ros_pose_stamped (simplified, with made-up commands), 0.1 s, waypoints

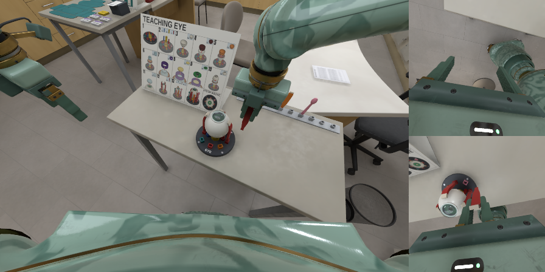R 419 -113 172, 2 0 -100, -41 -91 -1, 17. L 383 360 220, -1 0 -100, -42 -91 1, 96. Base. Camera 159 3 477, 52 2 -86, 4 -100 0
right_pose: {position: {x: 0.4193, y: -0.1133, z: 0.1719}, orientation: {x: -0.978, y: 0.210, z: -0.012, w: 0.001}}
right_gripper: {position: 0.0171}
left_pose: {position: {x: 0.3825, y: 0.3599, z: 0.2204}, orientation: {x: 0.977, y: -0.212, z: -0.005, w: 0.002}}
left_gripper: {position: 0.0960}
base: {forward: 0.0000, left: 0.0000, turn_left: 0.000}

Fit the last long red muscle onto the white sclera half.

right_pose: {position: {x: 0.3592, y: -0.0990, z: 0.1838}, orientation: {x: -0.977, y: 0.214, z: 0.001, w: 0.000}}
right_gripper: {position: 0.0000}
left_pose: {position: {x: 0.3824, y: 0.3600, z: 0.2207}, orientation: {x: 0.978, y: -0.209, z: -0.003, w: 0.001}}
base: {forward: 0.0001, left: 0.0000, turn_left: 0.000}
